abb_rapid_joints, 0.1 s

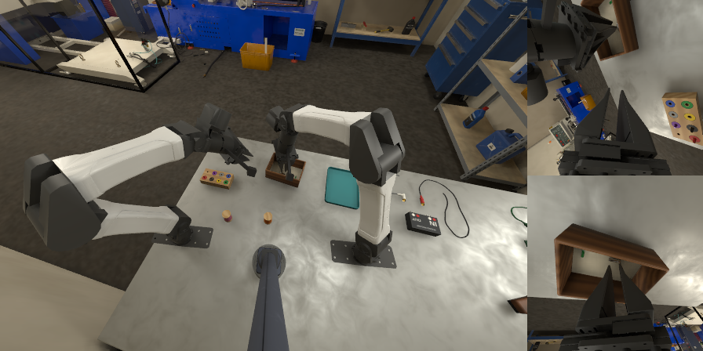R joints 42 29 86 57 91 26, 341 -31 40, 12 8 -99, -27 96 4, 14. L joints 31 -24 131 30 89 72, 312 99 140, 57 -36 -74, -45 62 -64, 18. Camera -89 7 633, 55 6 -83, 10 -100 0
T_ROB_R: MoveAbsJ [41.5,28.7,86.1,57.2,91.3,25.8], vmax, fine, tool0;
T_ROB_R: g_MoveTo 13.8;
T_ROB_L: MoveAbsJ [30.7,-23.6,131.2,30.2,89.1,72.1], vmax, fine, tool0;
T_ROB_L: g_MoveTo 17.7;

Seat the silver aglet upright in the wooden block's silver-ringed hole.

T_ROB_R: MoveAbsJ [42.2,28.3,87.0,56.2,89.0,10.3], vmax, fine, tool0;
T_ROB_R: g_MoveTo 13.9;
T_ROB_L: MoveAbsJ [30.8,-23.6,131.2,30.2,89.1,72.1], vmax, fine, tool0;
T_ROB_L: g_MoveTo 17.4;
